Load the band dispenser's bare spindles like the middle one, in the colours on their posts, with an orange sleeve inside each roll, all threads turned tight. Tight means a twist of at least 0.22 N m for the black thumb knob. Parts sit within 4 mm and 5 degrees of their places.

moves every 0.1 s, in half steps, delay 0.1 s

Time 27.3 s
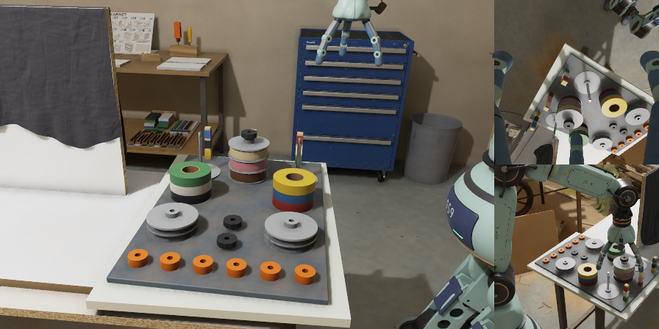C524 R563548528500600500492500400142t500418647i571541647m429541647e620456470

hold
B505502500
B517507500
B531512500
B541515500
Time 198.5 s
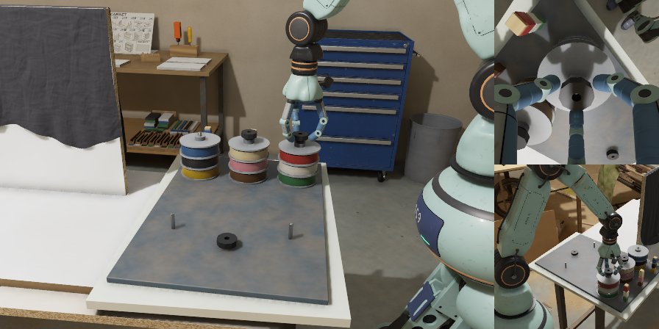C524 R533591503500600500540500408042t500471647i526514647m475514646e581464470

R500500500500428500500
R500500500501466502500t500506500i495497500
Rt500501500i495497500m505497500
Rt500504498i495497498m505497498
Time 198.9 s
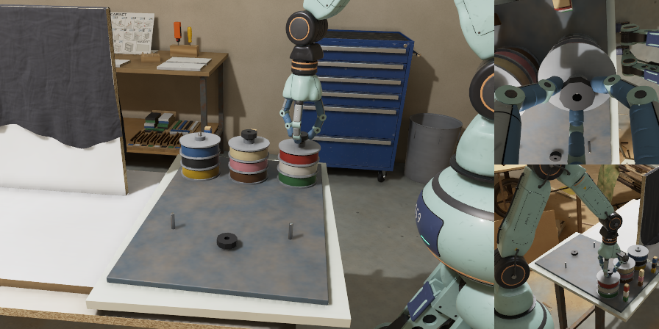C524 R533591503500600500568500427035t500475648i522513648m477513648e582464470

Rt500509496i491494495m510495495
R500500500t500513494i486491492m515493492
R500500500500508500500t500513495m515493493
R500498500500550500500
R500498500499594498500
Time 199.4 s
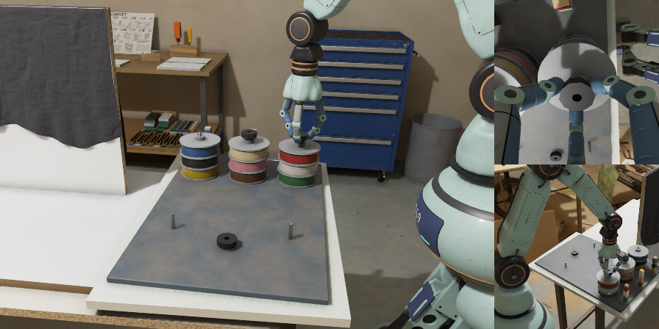C524 R533591503500600500556500417032t500476647i521512646m479512646e581464470

R500498500499616498500
R502498499502620499500
R502498499502620499500
R500498500500620500500
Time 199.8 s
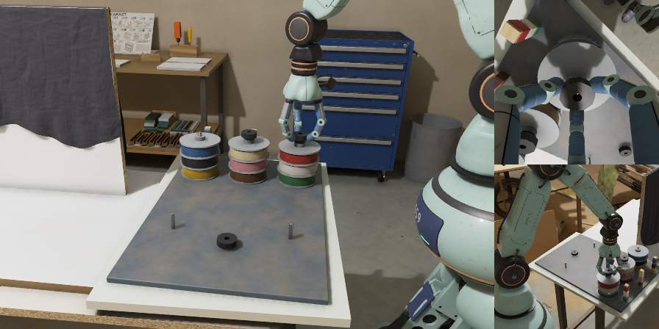C524 R533591503500600500484500401032t500476647i521512646m479512646e581464470

R500498500500620500500
R499498498500620500500
R499498498500620500500
R500498500500622500500
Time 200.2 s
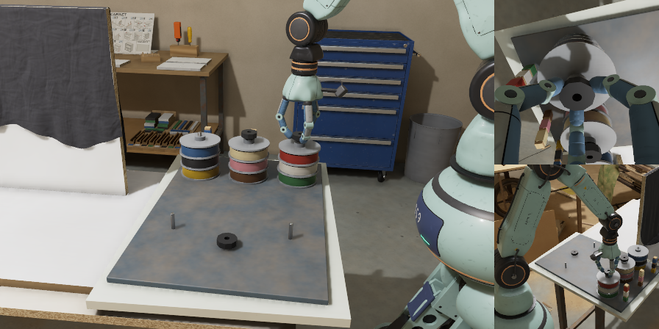C524 R533591503500600500413500451032t500475647i522512646m479512646e581464470

R499498498500620500500
R499498498500620500500
R500498500500618500500
R500498500500620500500
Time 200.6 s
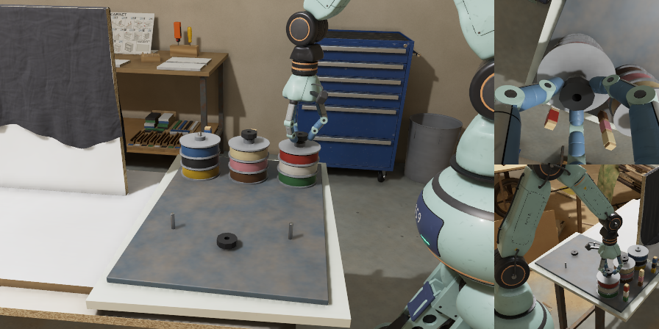C524 R533591503500600500407500537032t500476647i521512646m479512646e581464471

R497498499500622500500
R497498499500620500500
R498498501500620500500
R498498501502620499500
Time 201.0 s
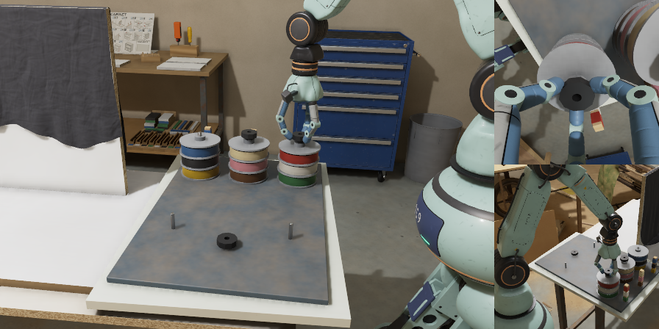C524 R533591503500600500471500596032t500476647i521512646m479512646e581464471

R498498501502620499500
R498498501500620500500
R498498501500620500500
R500498500502622499500
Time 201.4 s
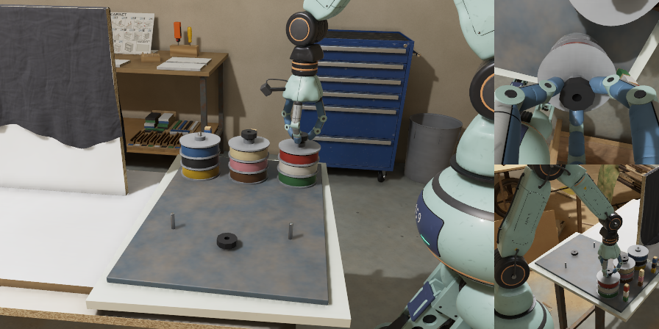C524 R533592503500600499556500583032t500476647i521512646m479512646e581464471

R500498500502622499500
R500498500502622499500
R501498502500620500500i485492494m513492494
R501498502500612500500t500509497i489494496m510494496
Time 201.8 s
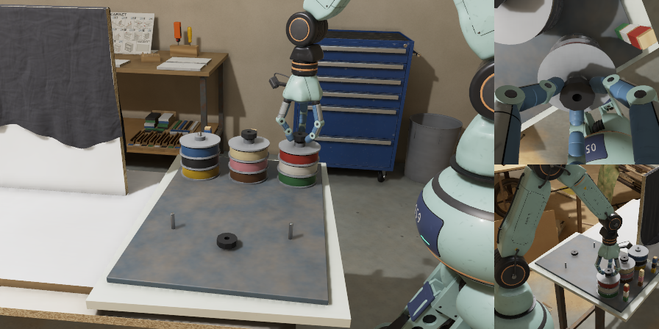C524 R533592502500600500600500507032t500476647i522512646m479512646e581464471

R500498500502574499500t500503499i496498499m504498499
R500498500502532499500t500499500i501500500m500501500
R500500500500508500500t500497500i503501500m498502500
Rt500496500i504502500m497502500
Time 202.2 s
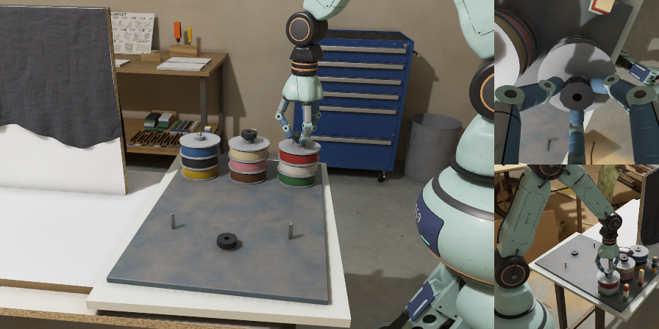C524 R533591503500600500593500462036t500474647i523513647m478513647e581464470

Ri503502499
Ri501501500m498501500
R502500499500492500500
R501500502500452500500
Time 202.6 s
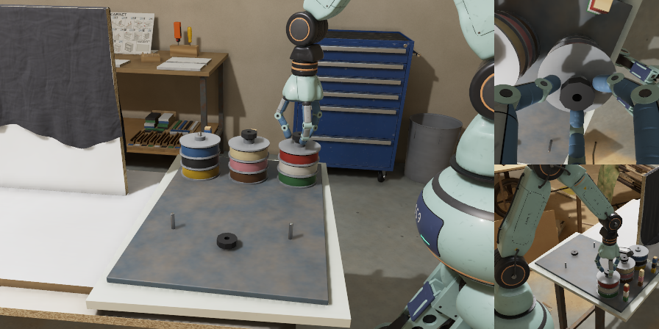C524 R533591503500600500593500463042t500471647i526515647m475515647e581464470

R501500502500406500500
R500500500500384500500
R500500500500380500500
R500500500498380501500m499500500
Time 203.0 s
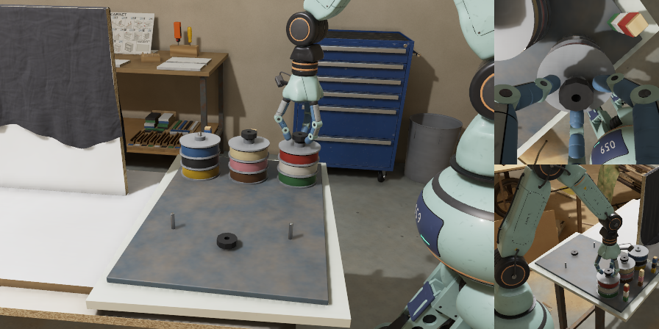C524 R533591503500600500595500530042t500471647i525514647m475515647e581464470

R500500500498378501500
R500500500500380500500
R500500500500380500500
R500500500500380500500
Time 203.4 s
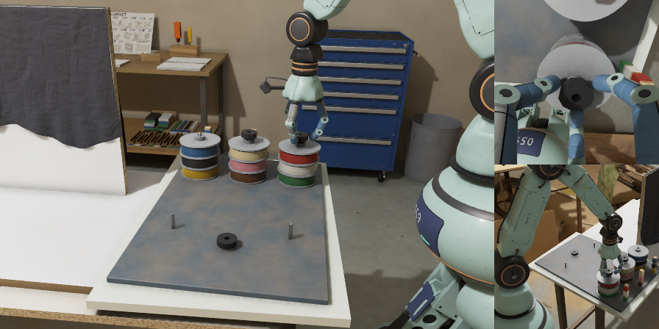C524 R533591503500600500536500593042t500471647i525514647m474515647e581464470

R500500500498380501500
R500500500498382501500
R500500500500380500500
R500500500500380500500
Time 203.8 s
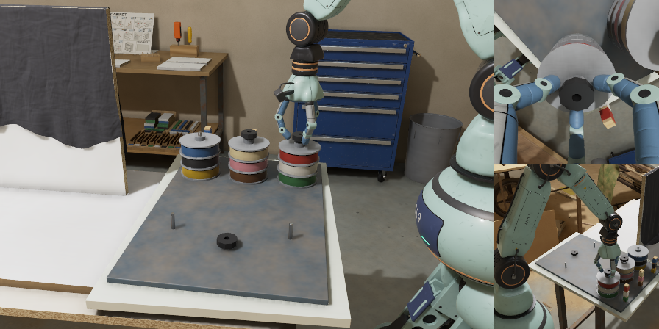C524 R533592503500600500449500586042t500471647i525514647m474515647e581464470

R500500500500382500500
R500500500500378500500
R500500500500378500500
R500500500498380501500
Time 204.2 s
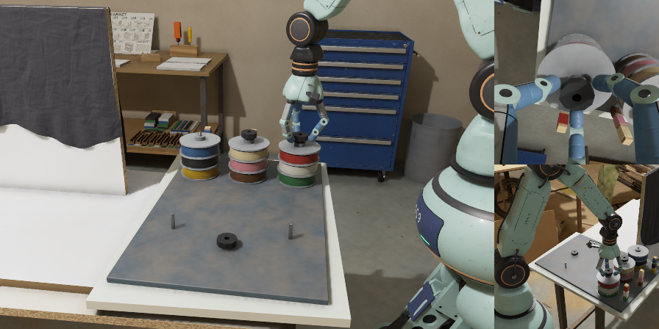C524 R533591503500600500400500504042t500471647i525514647m474515647e581464470

R500500500498380501500
R500500500500380500500
R500500500500380500500
R500500500500380500500
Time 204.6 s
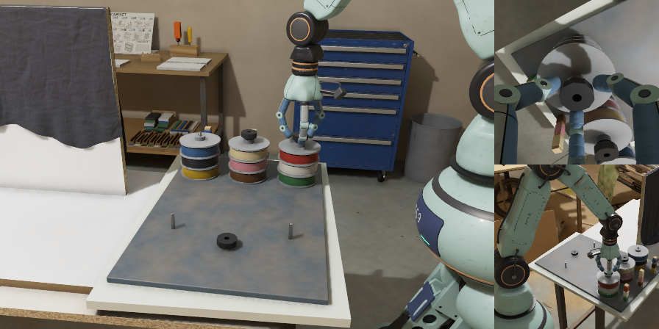C524 R533591503500600500427500432042t500471647i525514647m474515647e581464471

R500500500500380500500
R500500500500378500500
R500500500500380500500
R500500500500380500500
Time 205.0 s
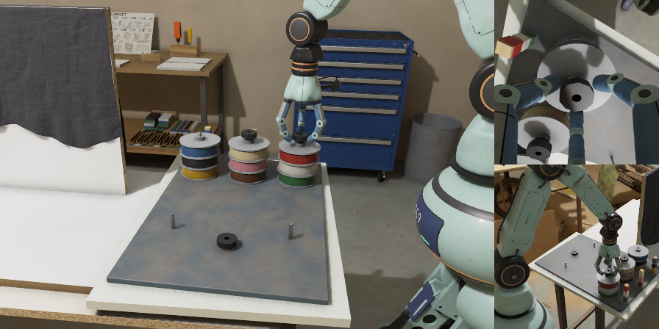C524 R533591503500600500519500402042t500471647i525514647m474515647e581464471

R500500500498390501500t500506500i495497500m505497500
R500500500498426501500
R500500500500468500500t500506500i495497500m505497500
R500498500501490502500t500502499i498499499m502499499
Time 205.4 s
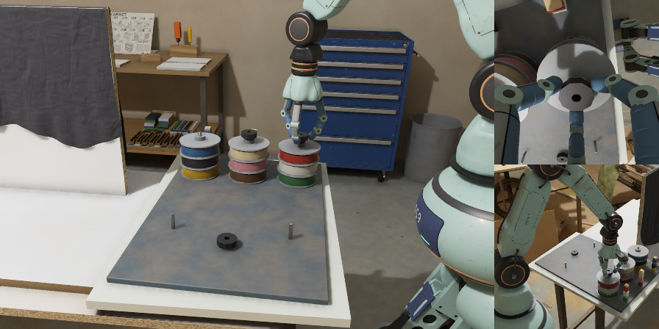C524 R533591503500600500567499426035t500475647i522513647m477513647e581464471

Rt500506498i494495497m507497497
R500500500t500510495i488492494m512494494
Rt500513495i485490493m516492493
R500500500500508500500
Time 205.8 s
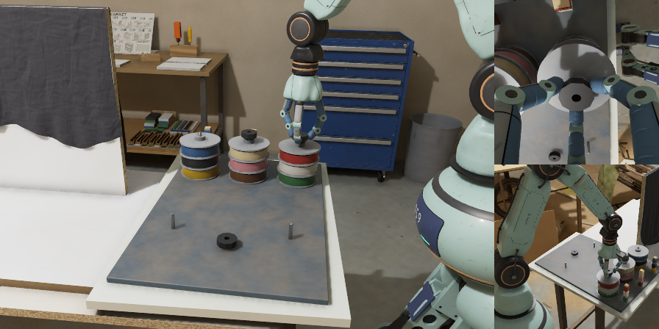C524 R533592503500600500568500427033t500476647i521513647m478513647e581464471

R500498500500550500500t500508497i490493496m510494496
R499498498499596498500
R499500498499616498500m509493496
R500500500502620499500t500510496i488493494m510492495
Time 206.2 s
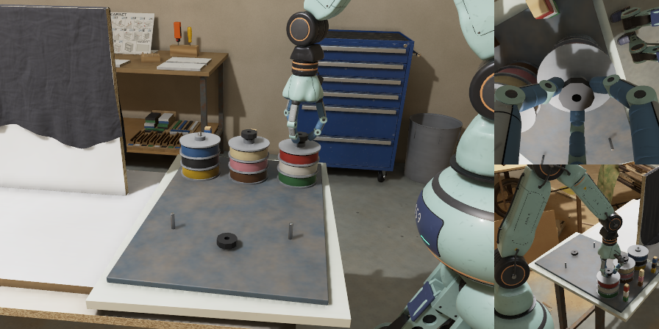C524 R533592503500600499527499404033t500476647i522512647m479513646e581464471

R499498498502620499500t500511496i486493494m511491495
R499498498500622500500t500512495i485492493m513491494
R500500500500622500500
R499500498500620500500
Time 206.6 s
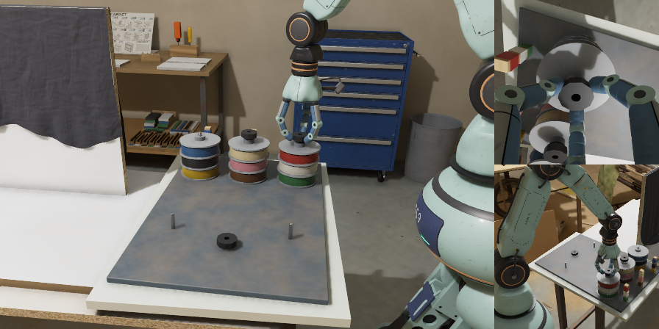C524 R533592503500600500442500418032t500476647i521512647m479512646e581464470

R499498498500620500500m512491494
R499498498500622500500
R499498498500620500500
R499498498500620500500
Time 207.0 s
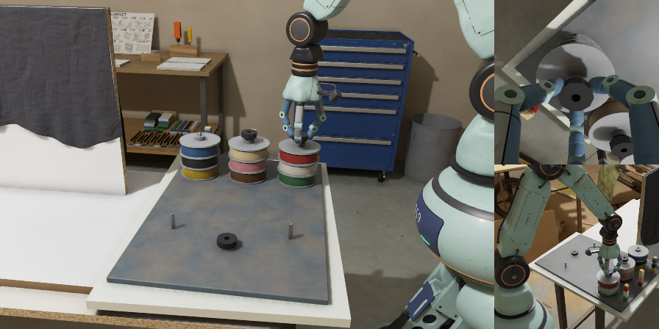C524 R533592503500600500400500494032t500476647i521512646m479512646e581464470

R498498501499618498500
R498498501499620498500
R497498499500620500500
R499498498503622501500i487491494
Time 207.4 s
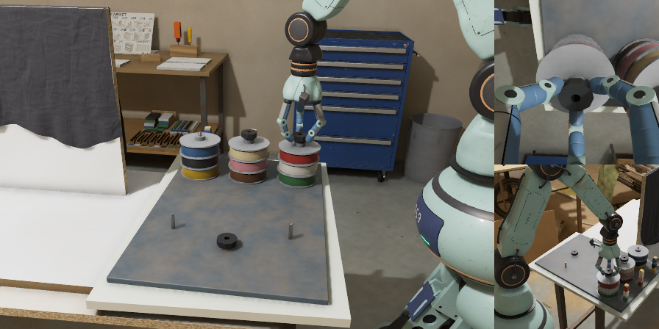C524 R533592503500600500441500581032t500476647i520512646m478512646e581464471

R500498500502622499500
R498498501500622500500
R498498501500620500500
R500498500500620500500
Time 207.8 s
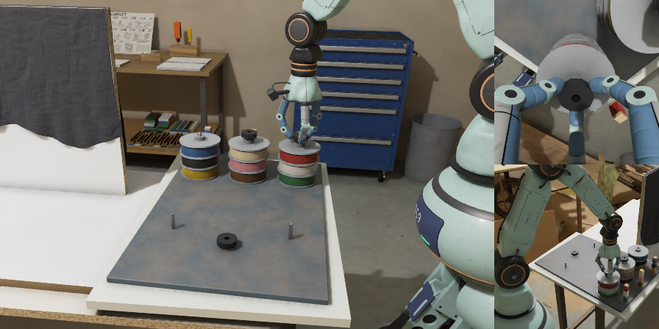C524 R533592503500600500526500597032t500476647i521512646m478512646e581464471

R500498500500622500500
R500498500502622499500
R500498500502620499500
R500498500500620500500
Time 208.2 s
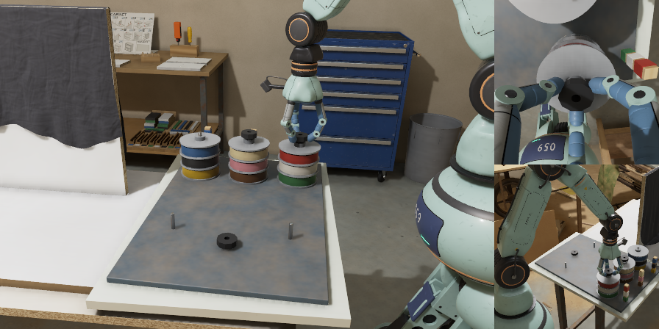C524 R533592503500600500587500550032t500476647i521512646m479513646e581464471

R500498500500622500500
R500498500502612499500t500509497i490493496m510492496
R500498500502572499500t500503499i497498499m503497499
R500498500500532500500t500499500i501500500m499501500
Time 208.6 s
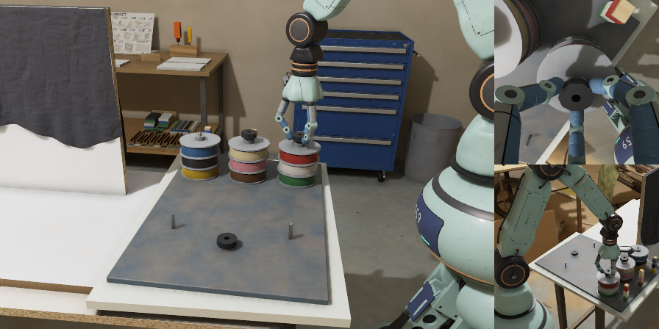C524 R533592503500600500595500469033t500476647i521512647m479513647e581464471

Rt500497500i503502500m497502500
Rt500496500i503502500m496502500
R500500500
Rm499500500
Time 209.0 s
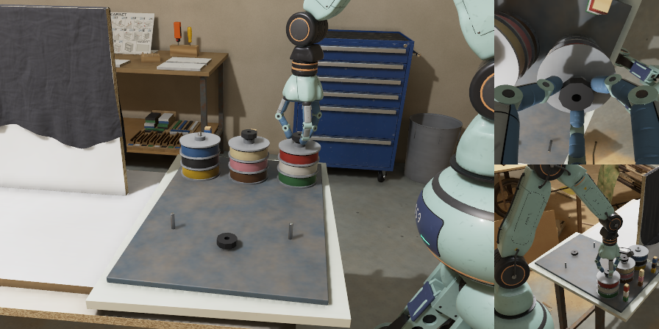C524 R533592503500600500593500462040t500472647i524514647m475515647e581464471

R500502500500492500500
R499500498500452500500
R499500498500408500500
R499500498500390500500
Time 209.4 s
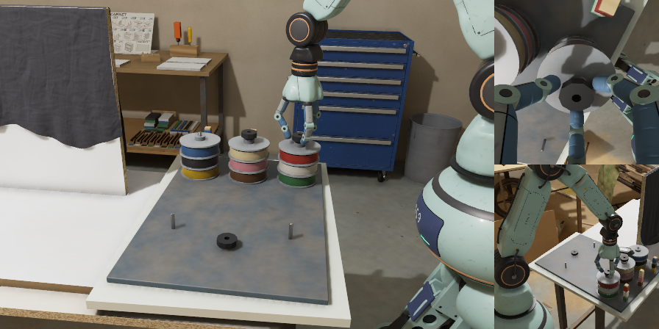C524 R533592503500600500599500486042t500471647i525515647m475515647e581464471

R500500500498386501500
R500500500498382501500
R500500500500382500500
R500500500500384500500
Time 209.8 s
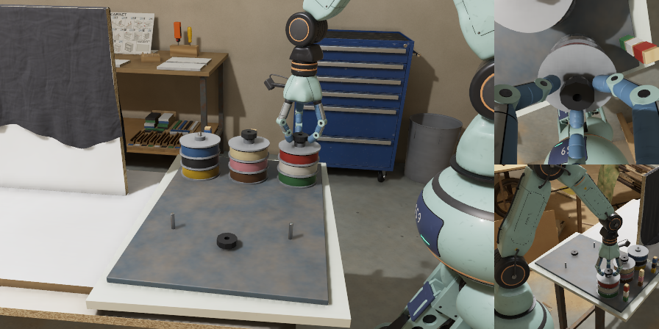C524 R533592503500600500567500574042t500471647i525515647m475515647e581464471

R500500500498384501500
R500500500498382501500
R500500500500382500500
R500500500500384500500
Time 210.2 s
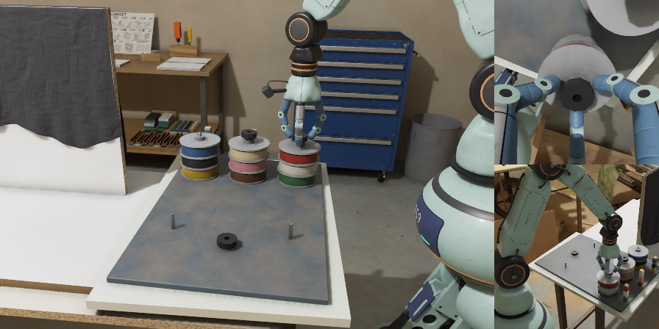C524 R533592503500600500498500600042t500471647i525515647m475515647e581464470

R500500500498384501500
R501500502498386501500
R501500502500384500500
R500500500500382500500
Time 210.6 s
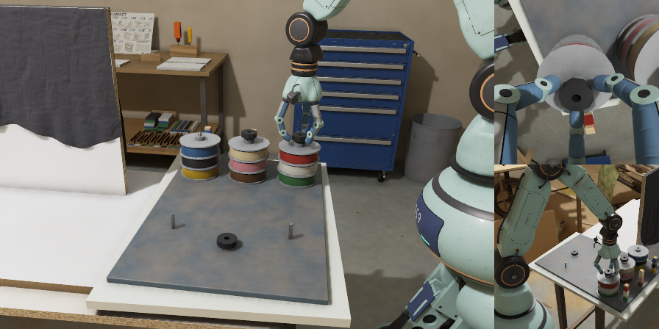C524 R533592503500600500423500563042t500471647i525515647m475515647e581464471

R499500498500384500500
R500500500498384501500
R500500500498382501500
R500500500500384500500
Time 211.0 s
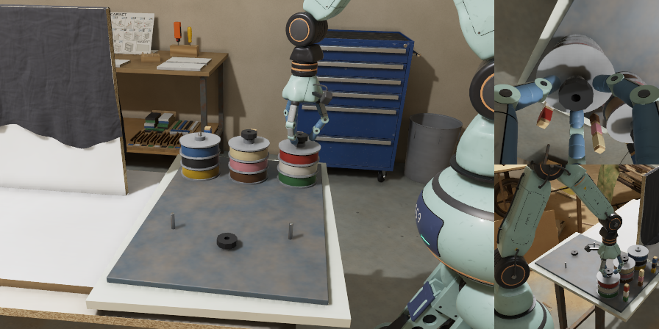C524 R533592503500600500402500481042t500471647i525515647m475515647e581464471

R500500500500384500500
R500500500500382500500
R500500500500384500500
R500500500500384500500
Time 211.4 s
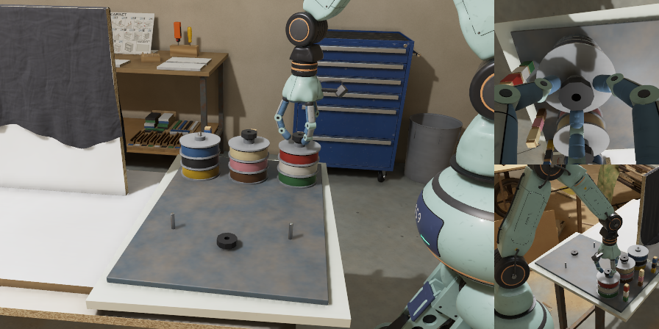C524 R533592503500600500450500413042t500471647i525515647m475515647e581464471

R500500500498382501500
R500500500498384501500
R500500500500392500500t500506500i495497500m505497500
R500500500500428500500
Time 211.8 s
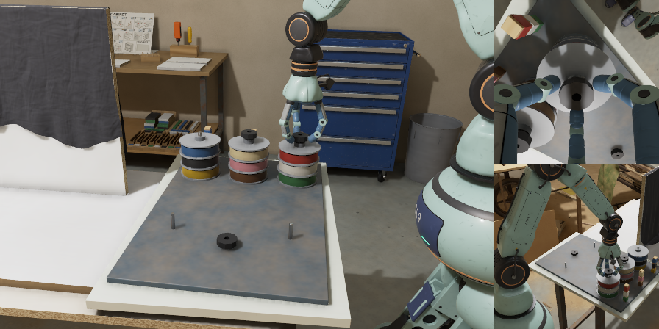C524 R533592503500600500534500406042t500471647i525515647m475515647e581464471

R500500500500470500500t500506500i495497500m505497500
R500500500501492502500t500501499i500499499m505497499
Rt500505498i495495497m505497498
R500500500500500500500t500509497i489492495m510494496
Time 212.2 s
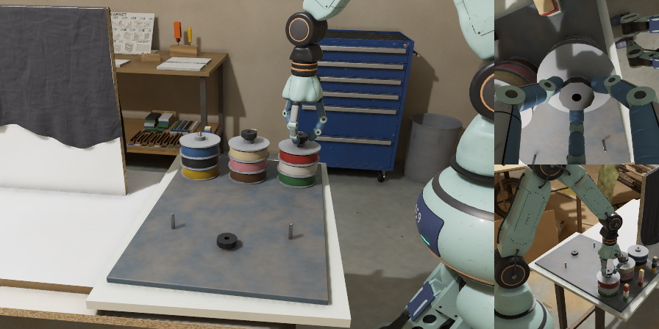C524 R533592503500600500555500416035t500474647i523514647m479512647e581464470

Rt500510496i488492495m510494495
R498500501500508500500t500511496i487491495m512493495
R498500501500548500500t500513495i485490493m514492493
R500500500500590500500i484490493m514491493
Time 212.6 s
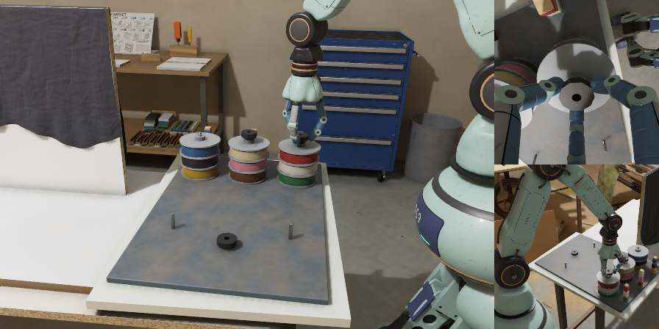C524 R533592503500600500549500413033t500476647i522513647m480513647e581464471

R500500500500610500500
R500500500500614500500t500514494i481489491m515489492
R500500500500616500500t500516493i479488489m517488490
R498500501500616500500t500518492i478487488m519486489
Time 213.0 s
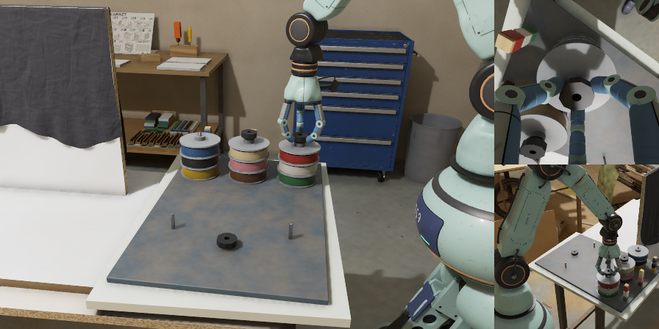C524 R533592503500600500470500404032t500476647i522513647m480513647e581464471

R498500501499616498500
R500498500499614498500
R500498500502616499500
R500500500502612499500
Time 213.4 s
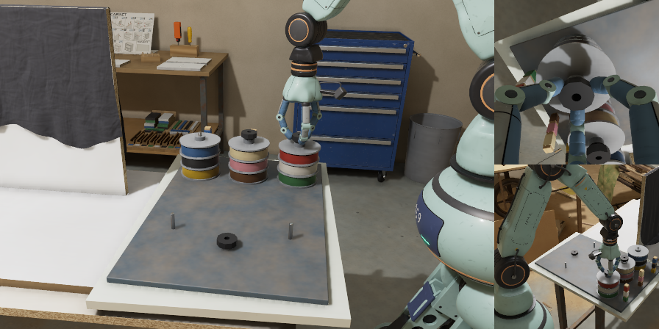C524 R533592503500600500409500460032t500476647i521513647m481512646e581464471

R500498500500592500500
R498498501500570500500
R498500501500560500500t500515493i482489491m515488491
R500498500500558500500t500514495i484491493m513489493
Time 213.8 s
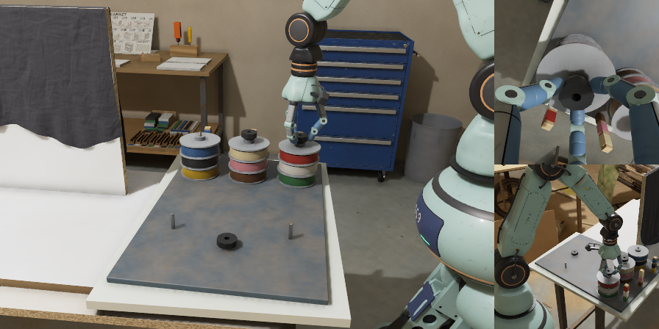C524 R533592503500600500404500528032t500476647i521513646m480512646e581464471

R500498500500560500500t500515493i482490491m515488491
R500500500500558500500t500513494i485492493m512490493
R500500500500558500500
R500498500502558499500t500514495
